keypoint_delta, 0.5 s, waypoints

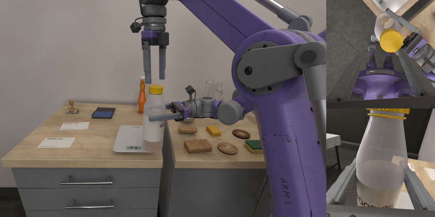R -30 273 594, -94 5 -33, -33 0 95, 71. L -15 135 573, 7 100 -5, 54 0 84, 66. Camera 469, 3 39 92, 100 -7 0

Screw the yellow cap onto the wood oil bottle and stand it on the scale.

R458501564497500509503500496 L493481407
